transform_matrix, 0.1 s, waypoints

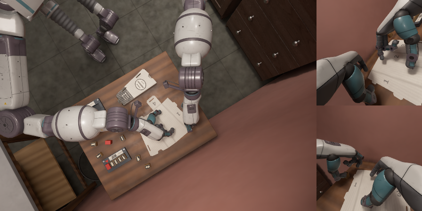R 844 -254 47, 20 56 -81, 95 -32 2, 53, tips 21 8 154, 21 108 155, 8 54 93. L 921 -171 49, 16 1 -99, -65 75 -10, 32, tips 23 -22 137, 24 -95 138, 8 -54 93. Base. Camera 819 -267 1002, -5 6 -100, 82 57 0
right matrix: 0.249 0.947 0.201 0.844 0.768 -0.320 0.555 -0.254 0.590 0.016 -0.807 0.047; gripper: 0.053; thumb: 0.021 0.008 0.154; index: 0.021 0.108 0.155; middle: 0.008 0.054 0.093
left matrix: -0.742 -0.651 0.158 0.921 -0.659 0.752 0.005 -0.171 -0.122 -0.100 -0.987 0.049; gripper: 0.032; thumb: 0.023 -0.022 0.137; index: 0.024 -0.095 0.138; middle: 0.008 -0.054 0.093
base: 0.000 0.000 0.000

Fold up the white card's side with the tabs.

right matrix: 0.251 0.947 0.199 0.844 0.770 -0.321 0.552 -0.253 0.586 0.015 -0.810 0.049; gripper: 0.052; thumb: 0.021 0.007 0.154
left matrix: -0.748 -0.643 0.163 0.923 -0.649 0.760 0.020 -0.173 -0.136 -0.091 -0.987 0.042; thumb: 0.024 -0.021 0.136
